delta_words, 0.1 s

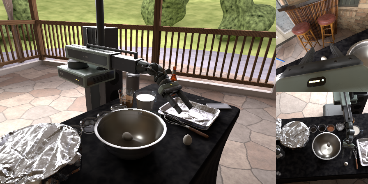R 228 392 754, 51 50 -70, -81 1 -59, 63. Camera 587, 1 39 92, 100 -3 0

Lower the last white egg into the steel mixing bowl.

R right 16 up 3 away 2 tipaway 0
